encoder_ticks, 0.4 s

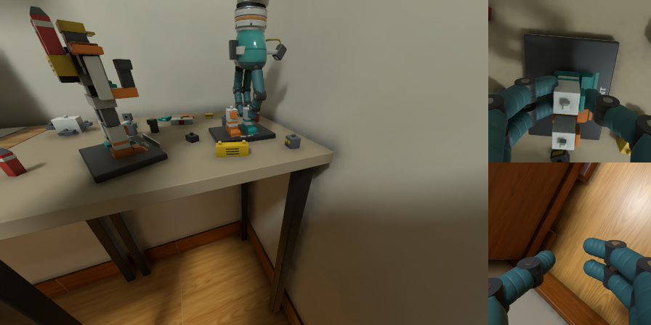R joints 41 -11 146 43 86 24 89, -128 -243 275, -62 -1 -78, 52 74 -42, 25, tips 0 -22 145, 12 21 147, -12 21 147. L joints 125 29 -92 68 -77 79 -96, 574 -33 837, 3 0 -100, -94 -34 -3, 20, tips 0 19 144, 12 -18 146, -12 -19 146. Torso joints 371. Base. Head -3 29. Camera 183 -4 919, 87 -4 -49, -4 -100 0
2514,1918,3708,2538,3024,2317,3060,25,0,-22,145,12,21,147,-12,21,147,3471,2381,1003,2819,1172,2942,950,20,0,19,144,12,-18,146,-12,-19,146,371,0,0,2048,2019,2383

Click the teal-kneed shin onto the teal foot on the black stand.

2516,1918,3710,2542,3026,2317,3056,26,0,-21,146,12,21,147,-12,21,147,3467,2378,1002,2815,1172,2942,948,6,0,-7,132,12,2,137,-12,1,138,370,0,0,2048,2019,2383
